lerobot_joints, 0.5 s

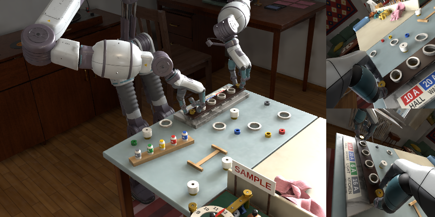R joints 57 61 -76 116 54 -41 10, 539 -173 848, 0 0 -100, 65 76 0, 17, tips 22 31 153, 23 84 155, 8 54 93. L joints 45 50 -66 123 17 -71 64, 540 132 847, 1 0 -100, -99 13 -1, 8, tips 23 -37 153, 24 -75 155, 9 -56 79. Torso joints 550. Base. Camera 1504 -1176 1673, -65 57 -51, 68 73 -6
{"right_j1.pos": 56.9, "right_j2.pos": 60.8, "right_j3.pos": -75.6, "right_j4.pos": 116.2, "right_j5.pos": 53.8, "right_j6.pos": -40.6, "right_j7.pos": 9.8, "right_grip.pos": 14, "right_thumb_x.pos": 21.6, "right_thumb_y.pos": 31.5, "right_thumb_z.pos": 152.9, "right_index_x.pos": 22.8, "right_index_y.pos": 84.2, "right_index_z.pos": 155.0, "right_middle_x.pos": 8.1, "right_middle_y.pos": 54.0, "right_middle_z.pos": 92.8, "left_j1.pos": 44.8, "left_j2.pos": 50.1, "left_j3.pos": -65.6, "left_j4.pos": 123.0, "left_j5.pos": 17.0, "left_j6.pos": -71.0, "left_j7.pos": 63.6, "left_grip.pos": 7, "left_thumb_x.pos": 23.3, "left_thumb_y.pos": -36.7, "left_thumb_z.pos": 153.0, "left_index_x.pos": 23.7, "left_index_y.pos": -74.7, "left_index_z.pos": 155.0, "left_middle_x.pos": 8.9, "left_middle_y.pos": -56.1, "left_middle_z.pos": 78.6, "t1.pos": 549.7, "forward.pos": 0.0, "left.pos": 0.0, "turn_left.pos": 0.0}

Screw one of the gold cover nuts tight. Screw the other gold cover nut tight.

{"right_j1.pos": 56.9, "right_j2.pos": 60.8, "right_j3.pos": -75.6, "right_j4.pos": 116.3, "right_j5.pos": 53.7, "right_j6.pos": -40.6, "right_j7.pos": 9.9, "right_grip.pos": 15, "right_thumb_x.pos": 21.5, "right_thumb_y.pos": 32.2, "right_thumb_z.pos": 152.9, "right_index_x.pos": 22.7, "right_index_y.pos": 82.8, "right_index_z.pos": 155.0, "right_middle_x.pos": 8.5, "right_middle_y.pos": 53.6, "right_middle_z.pos": 92.3, "left_j1.pos": 45.3, "left_j2.pos": 51.2, "left_j3.pos": -65.9, "left_j4.pos": 122.9, "left_j5.pos": 19.2, "left_j6.pos": -68.1, "left_j7.pos": 60.4, "left_grip.pos": 0, "left_thumb_x.pos": 22.2, "left_thumb_y.pos": -60.2, "left_thumb_z.pos": 145.4, "left_index_x.pos": 28.7, "left_index_y.pos": -49.6, "left_index_z.pos": 145.0, "left_middle_x.pos": 8.8, "left_middle_y.pos": -56.2, "left_middle_z.pos": 78.7, "t1.pos": 549.7, "forward.pos": 0.1, "left.pos": 0.0, "turn_left.pos": 0.0}
